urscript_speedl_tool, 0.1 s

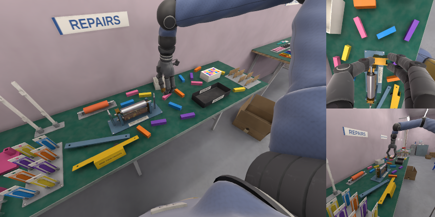R 6 426 588, -4 100 4, 52 6 -85, 33, tips 0 -28 176, 15 27 178, -15 28 178. Base. Camera 1370, 0 71 71, 100 0 0

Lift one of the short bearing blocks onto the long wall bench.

speedl(in_tool([0.021, 0.022, 0.224, 0.00, 0.00, 0.00]), a=5)
rq_move(225)
set_thumb([0.000, 0.000, 0.000])
set_index([0.000, 0.000, 0.000])
set_middle([0.000, 0.000, 0.000])
set_base([0.000, 0.000, 0.00])
